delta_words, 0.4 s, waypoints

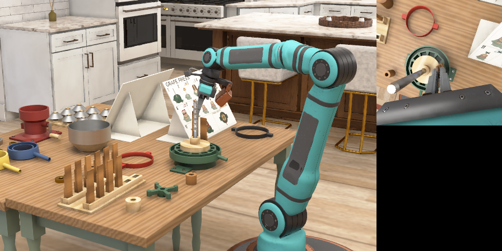R 33 608 2287, -32 95 0, 1 0 100, 6. Camera 798, 0 28 96, 100 0 0

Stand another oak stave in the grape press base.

R down 11 tipaway 0 close 6
